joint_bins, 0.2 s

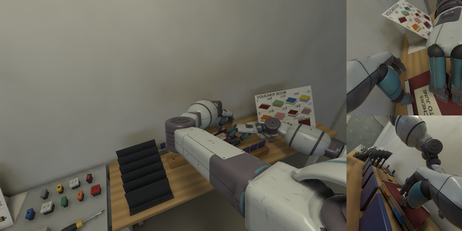R joints 44 31 -40 85 101 -39 -65, 733 -25 66, 25 53 -81, 34 74 58, 6, tips 21 45 153, 33 71 155, 9 72 154. L joints 90 21 -96 64 95 -34 -27, 861 -43 84, 12 -2 -99, -46 89 -7, 82, tips 22 -7 153, 34 -110 155, 9 -109 154. Torso joints 533. Base. Camera 10 429 822, 83 -11 -55, -20 -97 -10

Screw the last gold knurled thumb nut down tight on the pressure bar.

128 128 128 128 128 128 128 42 128 128 128 128 128 128 128 128 128 128 129 131 127 131 124 125 134 128 122 128 128 133 128 128 133 128 128 128 128 128
